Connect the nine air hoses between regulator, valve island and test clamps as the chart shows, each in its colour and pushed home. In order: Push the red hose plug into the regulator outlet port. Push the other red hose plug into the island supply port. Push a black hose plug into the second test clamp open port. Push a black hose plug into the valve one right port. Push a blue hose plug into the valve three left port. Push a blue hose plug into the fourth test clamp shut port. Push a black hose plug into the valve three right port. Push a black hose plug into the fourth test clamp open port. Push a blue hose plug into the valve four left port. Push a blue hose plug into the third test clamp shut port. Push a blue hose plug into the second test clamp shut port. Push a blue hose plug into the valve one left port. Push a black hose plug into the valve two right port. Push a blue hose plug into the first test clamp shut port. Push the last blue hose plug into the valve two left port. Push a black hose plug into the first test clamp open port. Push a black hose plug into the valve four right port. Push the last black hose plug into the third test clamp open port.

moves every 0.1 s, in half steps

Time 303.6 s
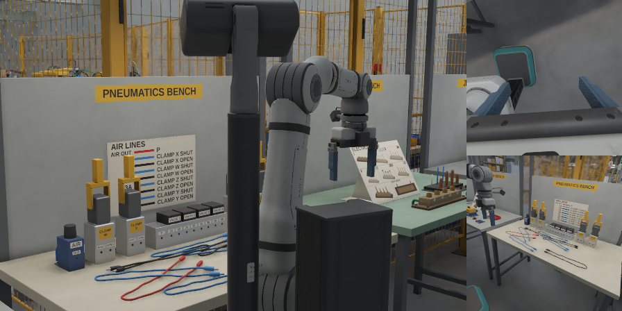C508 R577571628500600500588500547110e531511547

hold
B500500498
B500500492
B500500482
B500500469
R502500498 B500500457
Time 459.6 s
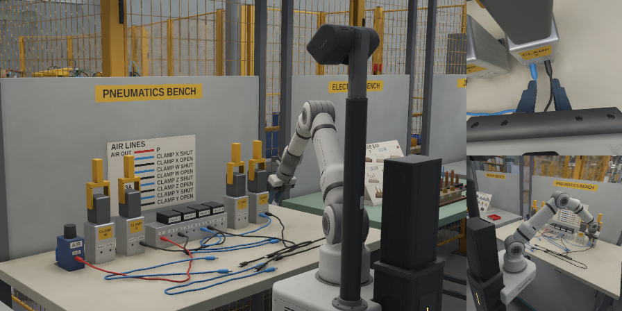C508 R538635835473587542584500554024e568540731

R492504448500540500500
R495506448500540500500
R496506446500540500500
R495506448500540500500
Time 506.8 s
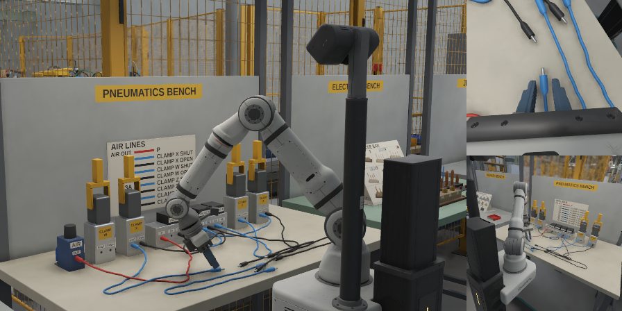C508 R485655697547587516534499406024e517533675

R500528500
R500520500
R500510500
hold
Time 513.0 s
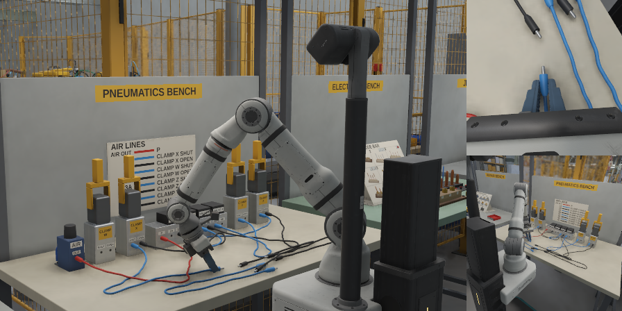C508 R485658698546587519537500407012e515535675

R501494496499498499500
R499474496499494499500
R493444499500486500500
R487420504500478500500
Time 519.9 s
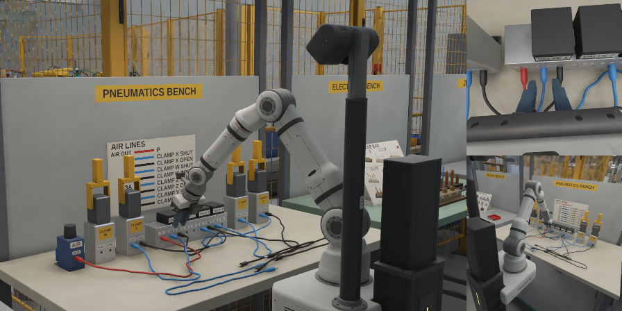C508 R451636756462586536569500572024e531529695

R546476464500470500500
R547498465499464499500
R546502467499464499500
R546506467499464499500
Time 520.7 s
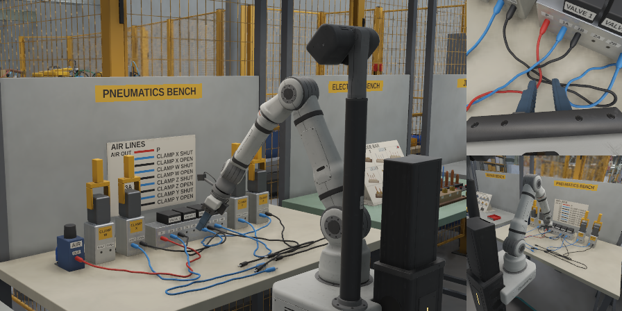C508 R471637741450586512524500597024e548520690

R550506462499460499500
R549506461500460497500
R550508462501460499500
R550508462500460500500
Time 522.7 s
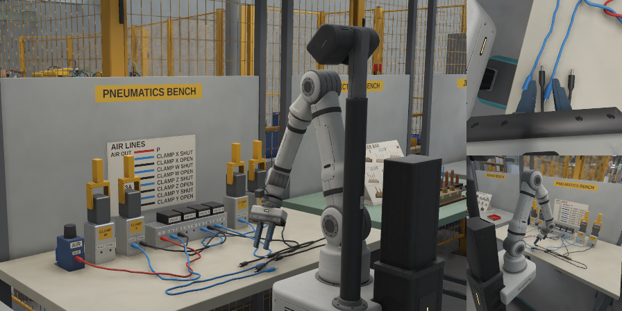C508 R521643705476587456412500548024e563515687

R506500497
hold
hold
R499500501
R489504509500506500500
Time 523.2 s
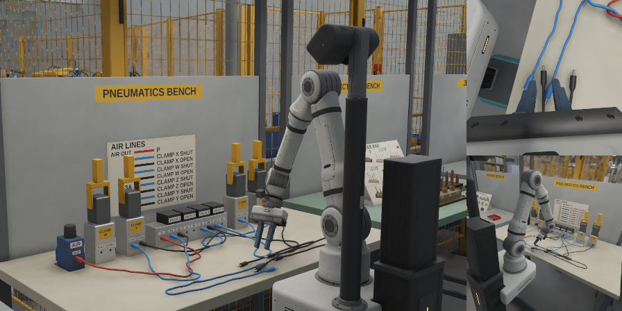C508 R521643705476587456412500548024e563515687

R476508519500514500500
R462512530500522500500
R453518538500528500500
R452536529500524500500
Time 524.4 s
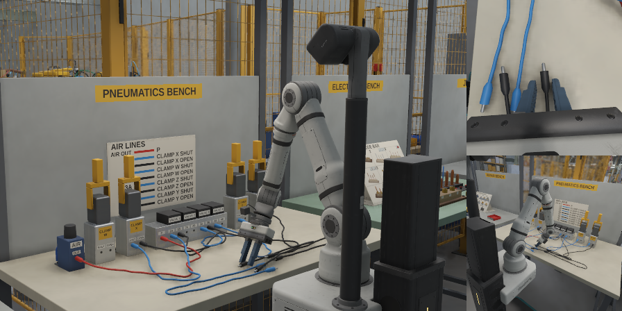C508 R509658713467586462425500566024e551524703

hold
hold
hold
hold
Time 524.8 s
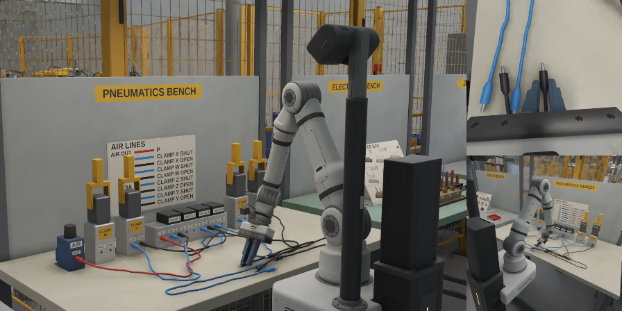C508 R509658713467587463425500566013e551523702

hold
R499500499500502500500
R500482500500504500500
R501458504500508500500
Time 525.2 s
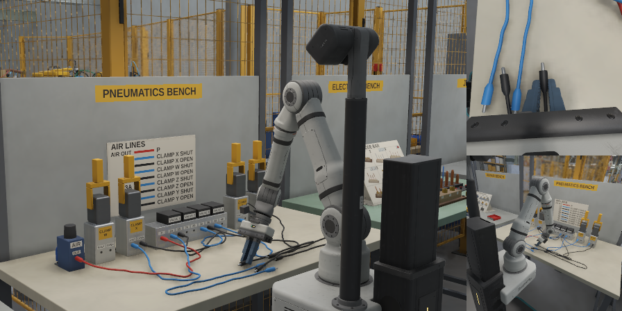C508 R509656713467587463426500567012e552523701

R502428513500516500500
R496416521500526500500
R486436534500534500500
R477466541499538501500
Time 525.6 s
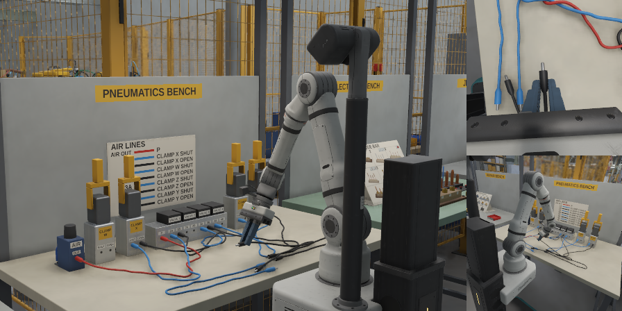C508 R508642718460587471441500581012e561516690

R470488549499540501500
R470496549500540500500
R468500547500540500500
R468500547500540500500
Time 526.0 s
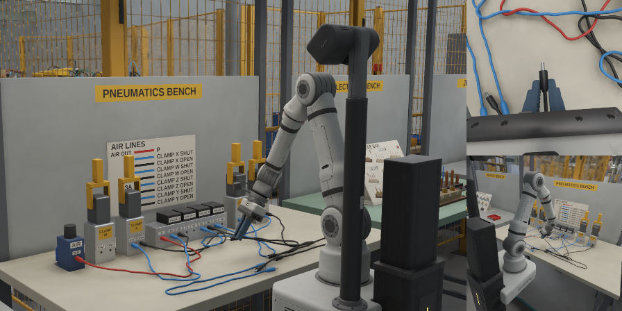C508 R501641728453587483466501594012e560517691

R468500550500540500500
R470498549501540501500
R470500549501540501500
R470500549501540501500
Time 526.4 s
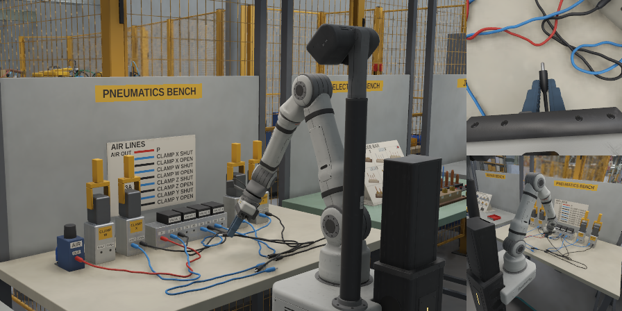C508 R494641738450586497495500600012e558518693

R468498550501540499500
R470498549501540499500
R468498547501540501500
R470500549501540501500
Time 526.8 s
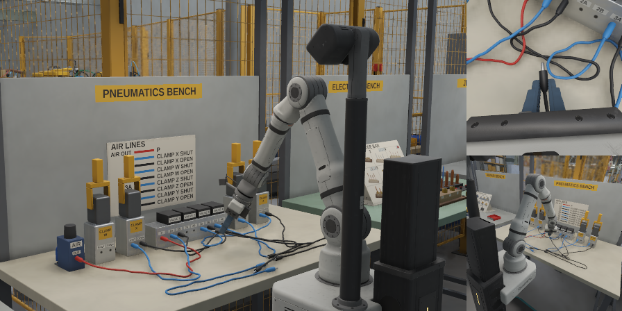C508 R488641749451586512524500597012e554519694

R470498549501540501500
R470498549500540500500
R470498549500540500500
R471498547501538501500
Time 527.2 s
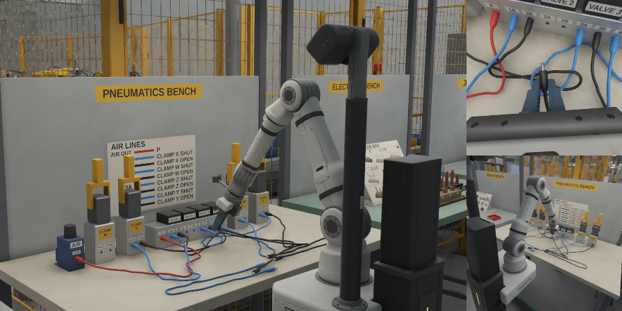C508 R482641759456586525550500587012e549522697

R474500539501532501500
R479504530501524501500
R482506524500520500500
R481510526500520500500
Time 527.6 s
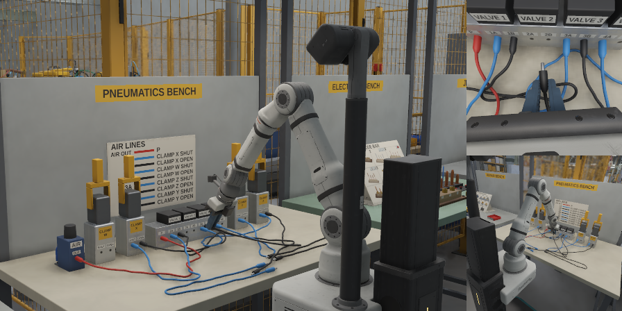C508 R477642765461586532564500577012e545524699

R474526533500520500500
R465542539500518500500
R468538536500514500500
R476524527501508501500
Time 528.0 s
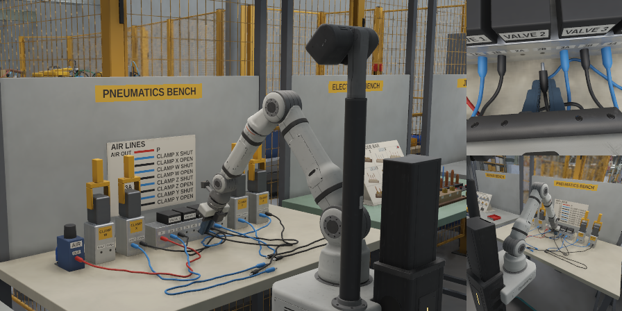C508 R471649772465586537572500569012e537531705

R489508514
hold
hold
hold
hold
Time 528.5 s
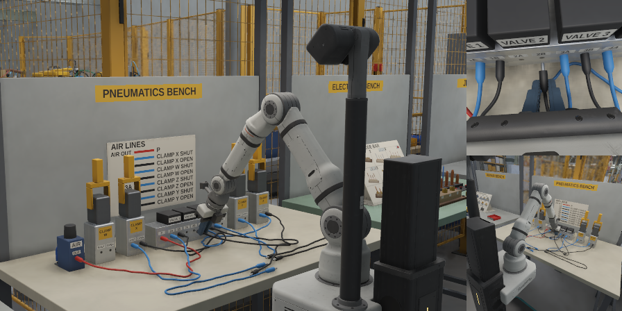C508 R470650774465586537573500569012e536532706

R494500506497502497500
R489500512494502494500
R485500516
R485498516
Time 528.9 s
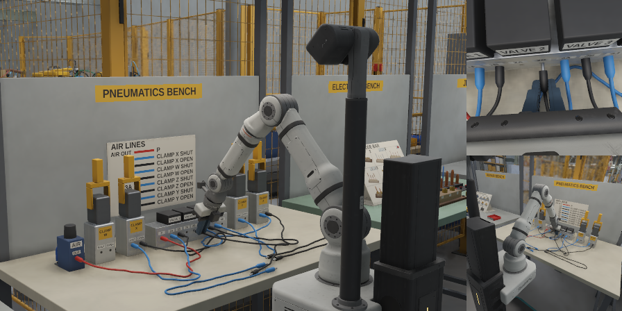C508 R468650775468588535573500568012e534534707

R490498510
hold
hold
hold
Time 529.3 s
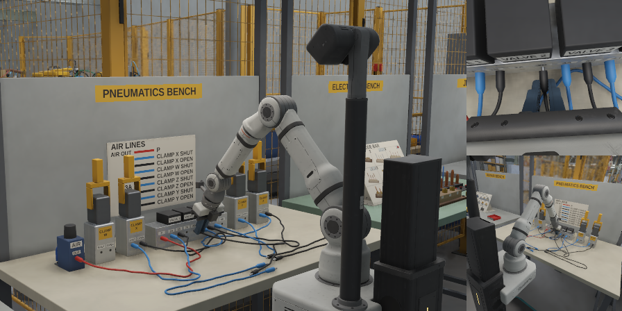C508 R467650776468588535573500568012e534535708

hold
R493498510
R488498516
R483498520
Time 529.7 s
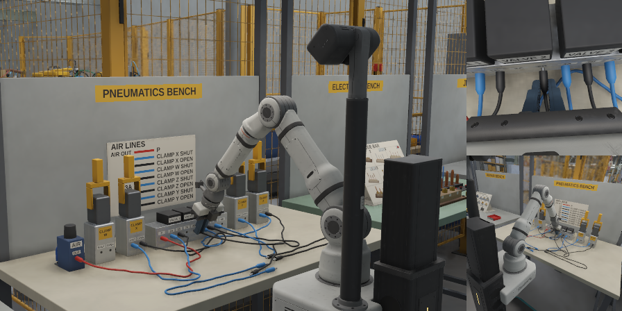C508 R467650777468588534573500568012e533535709

R481500523
R483500520
hold
hold
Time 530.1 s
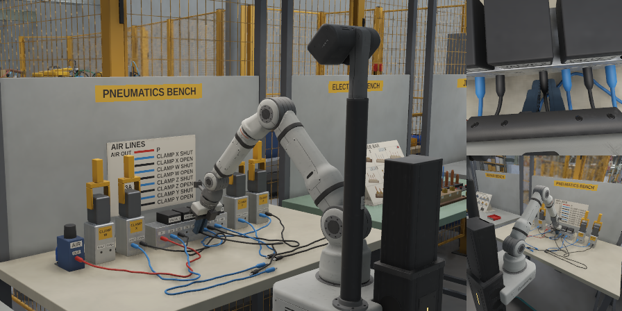C508 R466650778469589534573500568012e532536709

R492498511
R496498507
R500498503
R504498499
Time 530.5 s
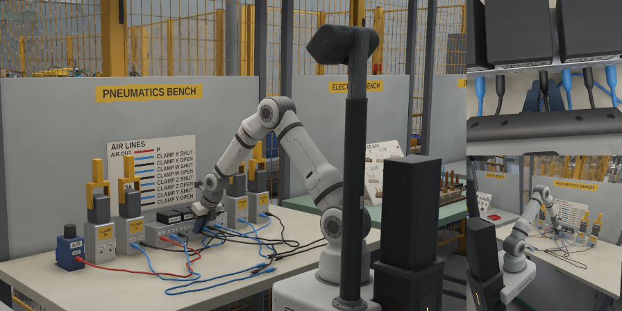C508 R466650778468588535573500568012e533536709

hold
hold
R504498499500500500512
hold
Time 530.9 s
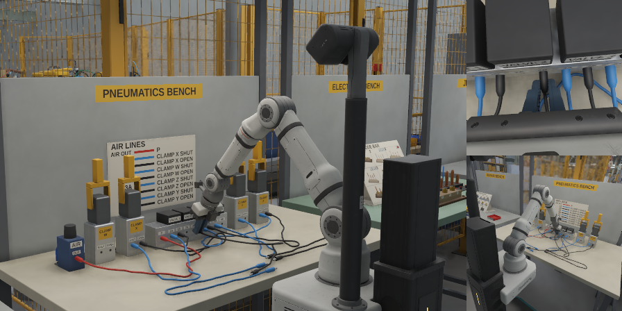C508 R466650778467588535573500568012e533535709

hold
hold
hold
hold
R501496499
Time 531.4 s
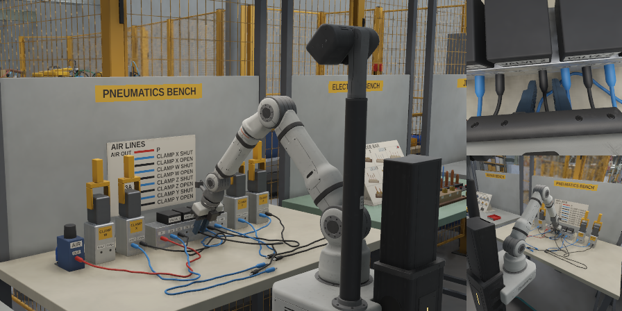C508 R466650778467588535573500568024e533535709

R504480496
R508458489500502500500
R517434480500504500500
R525424468500508500500
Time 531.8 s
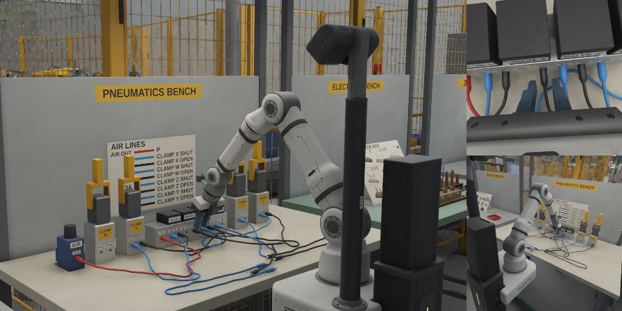C508 R468642775468588536574500567024e537530704

R535444456500520500500
R540474444500532500500
R540498438500538500500
R541506440500540500500
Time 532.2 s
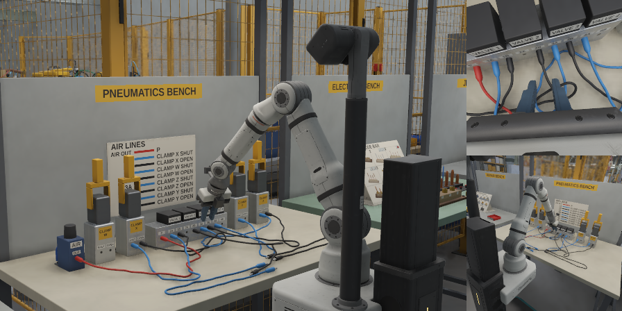C508 R476635765475588541586500552024e543523694

R543508441500540500500
R541506440500540500500
R543506438500540500500
R543506438500540500500
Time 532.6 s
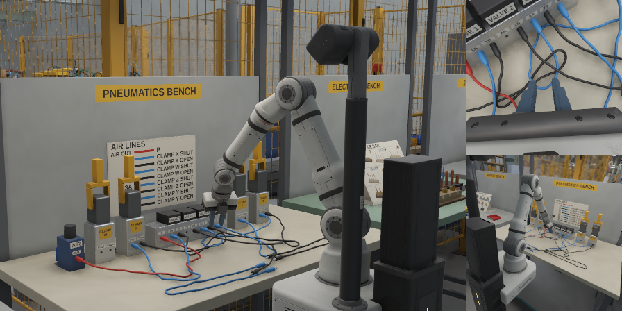C508 R485636752488587547597500526024e545519686

R543508441500540500500
R543508441500540500500
R543508438500540500500
R543506438500540500500
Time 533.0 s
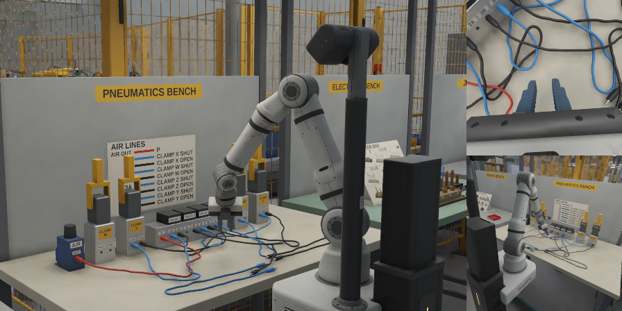C508 R494638740501587549600501497024e547517680

R543506438499540499500
R541506440499538499500
R541508440500538500500
R541508440500540500500
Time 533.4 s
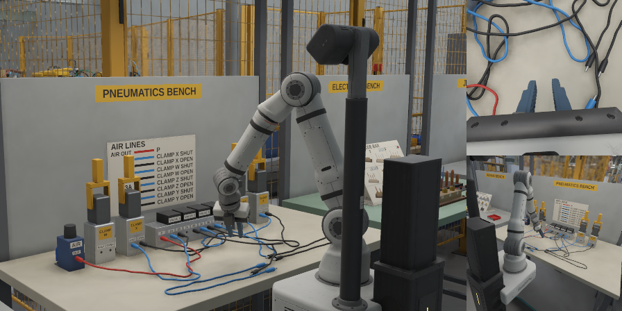C508 R502639727514587547595501470024e548516675

R543508438500540500500
R543506438500540497500
R543506438500538497500
R541506440500538500500
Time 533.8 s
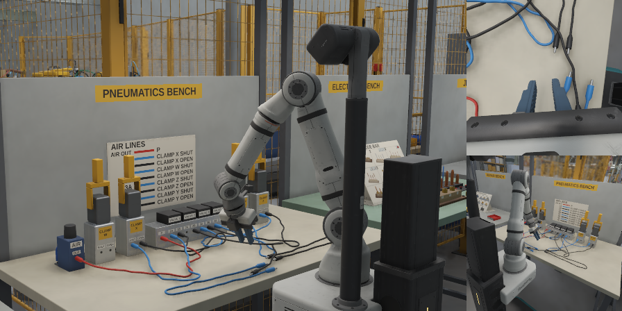C508 R511641714528587541583500444024e548516672

R541506440500540500500
R541506440499540499500
R537506444499536499500
R534506450500532500500
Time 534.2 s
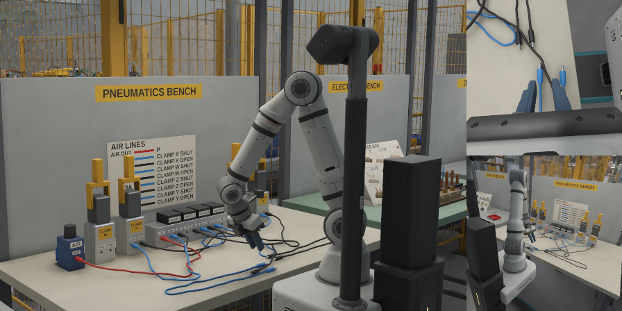C508 R520642701538587532564500423024e549515669

R526504461500524500500
R517504474499516499500
R507502487499508499500
R504500496500504500500
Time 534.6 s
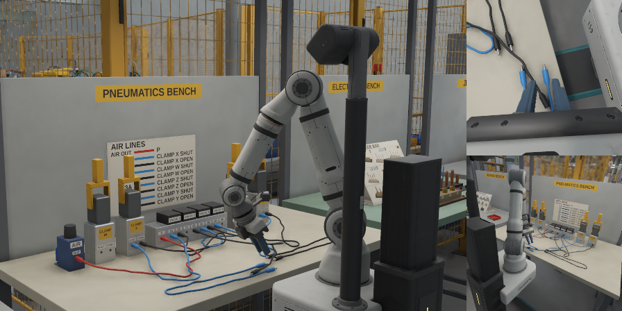C508 R524643695542586527554500416024e549515668

hold
R500500500
hold
hold
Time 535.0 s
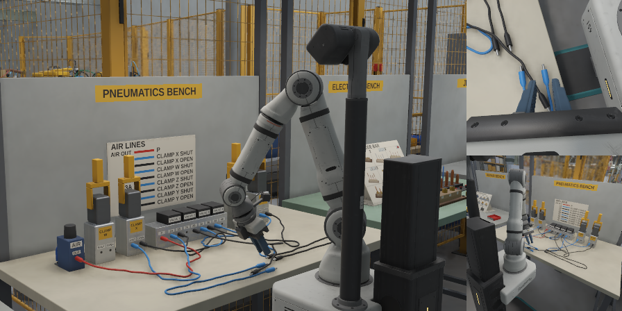C508 R524643695542586527553500415024e549515668

R506514503499494501500
R514530505499488501500
R520546508499484499500
R521554510499484499500
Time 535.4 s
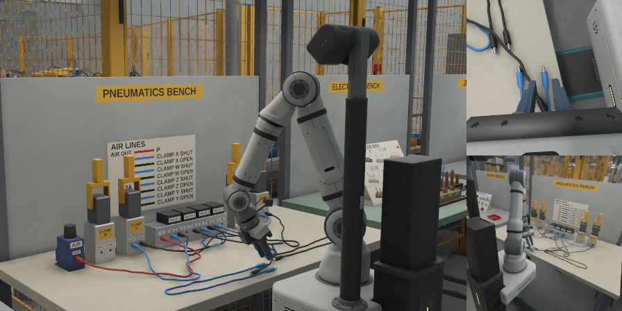C508 R526648696540587529559500419024e546516669

R514552505500490500500
R507542501
R501530499
R500520500
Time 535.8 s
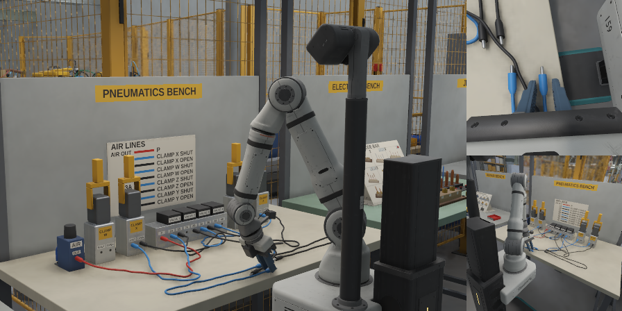C508 R528658697539587531563500422024e537520671

R500510500499498501500
hold
R500504500
hold
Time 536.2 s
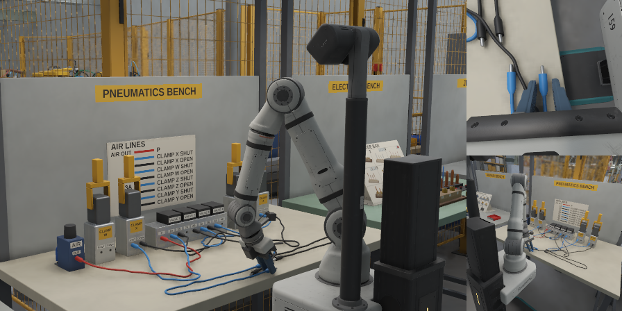C508 R528659697538587531563500423024e537520672

R500504500500500500476
hold
hold
hold
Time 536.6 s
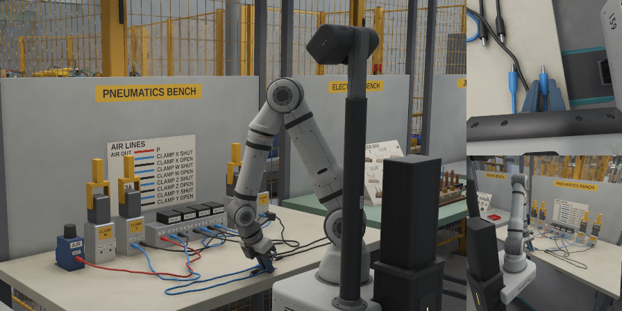C508 R528659698538587532563501423013e537520672

hold
hold
R503500500
R501482499499498499500
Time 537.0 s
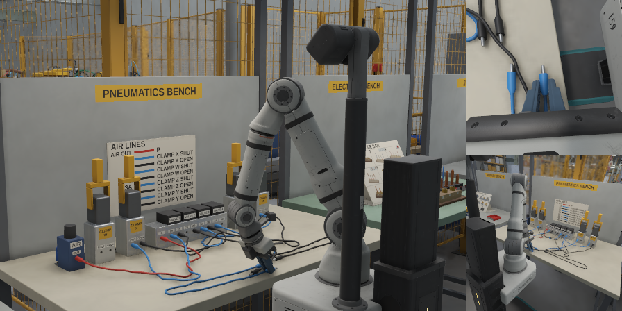C508 R528658697538587532564500423012e537520671

R494458497499494499500
R479430496500484500500
R460418495500476500500
R433436497501468499500
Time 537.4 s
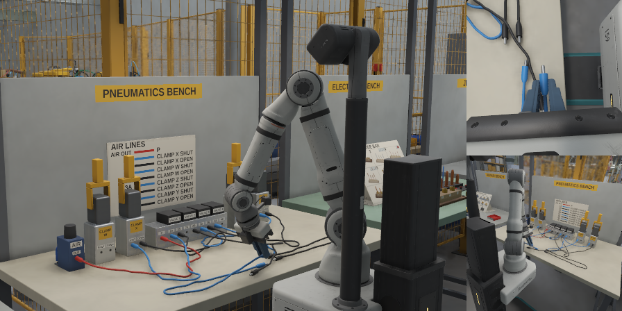C508 R522644696534587536573500432012e549515667

R408466500501462499500
R390488505501460499500
R385496503501460499500
R388500503503460500500
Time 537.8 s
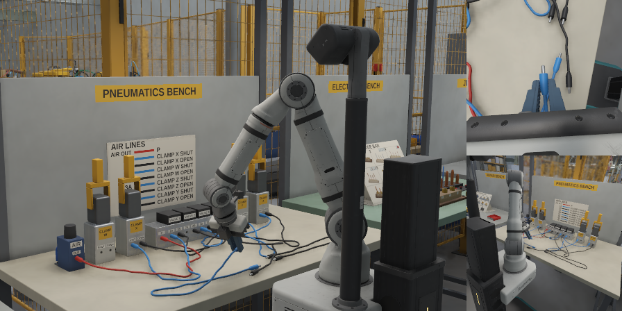C508 R500641697524586545589499455012e544517665

R387500502501460501500
R387500502501460501500
R385500503501460501500
R385500503503460500500
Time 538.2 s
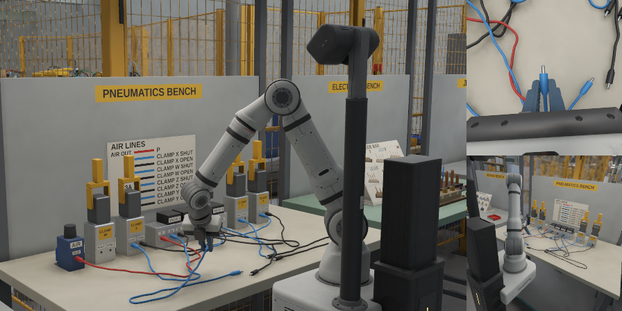C508 R476641697510585551598499482012e534521664

R387500502501460501500
R388500503501460501500
R388498503501460501500
R387500502501460501500
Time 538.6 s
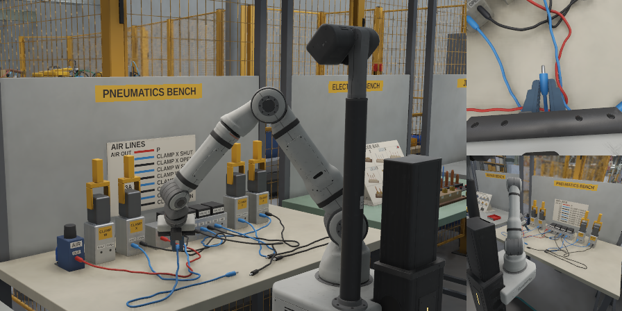C508 R453641698495585553599499510012e524527664

R387500502501460501500
R387500502501460501500
R387498502503460503500
R387498502501458504500
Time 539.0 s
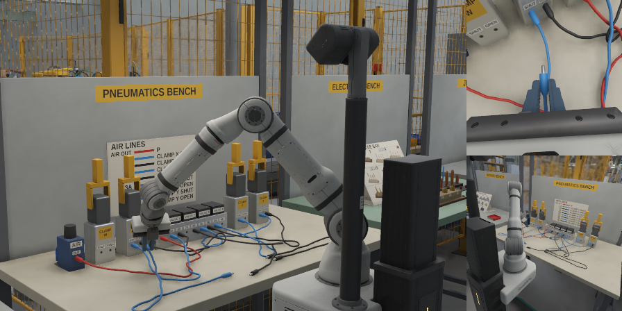C508 R429641698480584551592499538012e515534665

R388500503500460503500
R393506508501462501500
R398516513501464501500
R420530523500470503500
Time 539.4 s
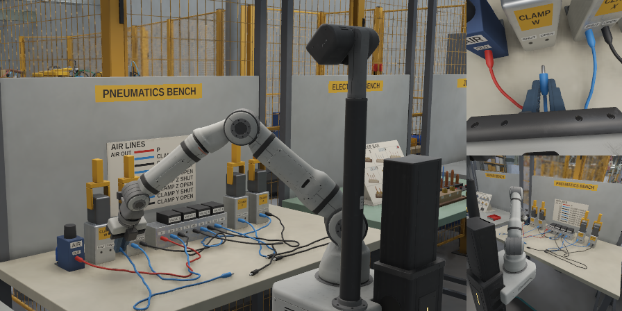C508 R408643700467583544579499561012e506543667

R441542532500478503500
R461538532500486503500
R474524527499492501500
R488508516
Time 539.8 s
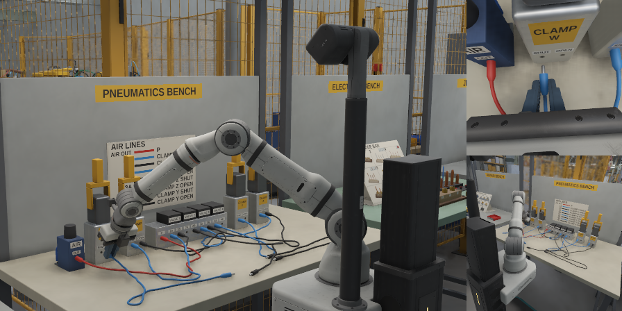C508 R400650706462583540573500568012e500550672

hold
hold
hold
R496500507500500497500
R490500513497500494500
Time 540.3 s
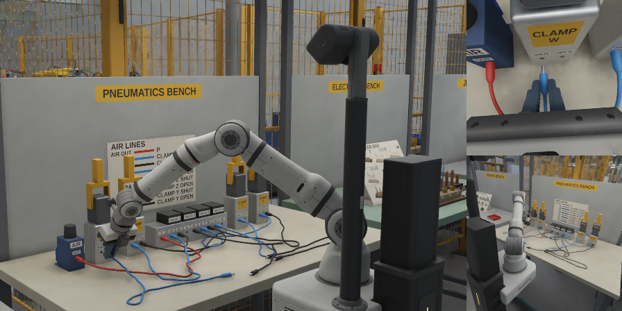C508 R399650706463584540573500568012e499551672

R486500514496500496500
R486500514497498497500
R487500513499498499500
R490498513
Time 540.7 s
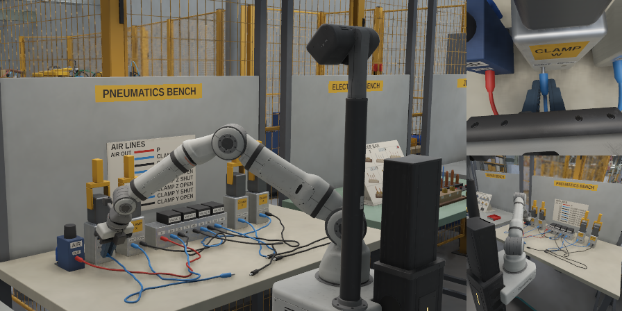C508 R397650709465586538572500569012e498554674

R493500510
R494500509
hold
hold
R492500511
